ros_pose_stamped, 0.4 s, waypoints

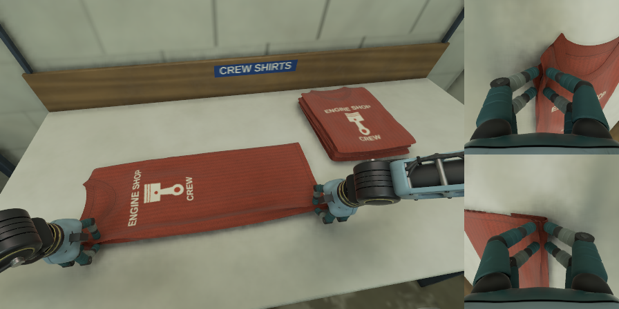R 388 -300 29, 33 0 -95, -95 0 -33, 10, tips 18 -16 129, 19 11 128, -19 12 129, -19 -11 130. L 379 299 30, 33 -1 -94, 94 1 33, 9, tips 18 14 130, 19 -12 130, -19 -15 130, -19 10 130. Base. Head -9 49. Camera 130 -12 576, 65 -10 -75, -15 -99 0
right_pose: {position: {x: 0.3880, y: -0.2995, z: 0.0288}, orientation: {x: -0.698, y: 0.697, z: -0.118, w: 0.116}}
right_gripper: {position: 0.0103}
right_thumb: {thumb_x: 0.0183, thumb_y: -0.0158, thumb_z: 0.1287}
right_index: {index_x: 0.0186, index_y: 0.0107, index_z: 0.1278}
right_middle: {middle_x: -0.0186, middle_y: 0.0121, middle_z: 0.1292}
right_ring: {ring_x: -0.0186, ring_y: -0.0106, ring_z: 0.1297}
left_pose: {position: {x: 0.3793, y: 0.2994, z: 0.0297}, orientation: {x: 0.695, y: 0.699, z: 0.115, w: 0.119}}
left_gripper: {position: 0.0092}
left_thumb: {thumb_x: 0.0182, thumb_y: 0.0139, thumb_z: 0.1296}
left_index: {index_x: 0.0186, index_y: -0.0115, index_z: 0.1297}
left_middle: {middle_x: -0.0186, middle_y: -0.0150, middle_z: 0.1296}
left_ring: {ring_x: -0.0186, ring_y: 0.0099, ring_z: 0.1296}
base: {forward: 0.0000, left: 0.0000, turn_left: 0.000}
head: {pan: -0.152, tilt: 0.851}

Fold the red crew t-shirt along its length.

right_pose: {position: {x: 0.3651, y: -0.3009, z: 0.0295}, orientation: {x: -0.702, y: 0.702, z: -0.085, w: 0.090}}
right_gripper: {position: 0.0414}
right_thumb: {thumb_x: 0.0182, thumb_y: -0.0287, thumb_z: 0.1312}
right_index: {index_x: 0.0186, index_y: 0.0292, index_z: 0.1309}
right_middle: {middle_x: -0.0186, middle_y: 0.0280, middle_z: 0.1309}
right_ring: {ring_x: -0.0186, ring_y: -0.0285, ring_z: 0.1309}
left_pose: {position: {x: 0.3566, y: 0.2998, z: 0.0289}, orientation: {x: 0.700, y: 0.704, z: 0.085, w: 0.085}}
left_gripper: {position: 0.0416}
left_thumb: {thumb_x: 0.0182, thumb_y: 0.0292, thumb_z: 0.1310}
left_index: {index_x: 0.0186, index_y: -0.0285, index_z: 0.1310}
left_middle: {middle_x: -0.0186, middle_y: -0.0296, middle_z: 0.1309}
left_ring: {ring_x: -0.0186, ring_y: 0.0290, ring_z: 0.1308}
base: {forward: -0.0002, left: 0.0000, turn_left: 0.000}
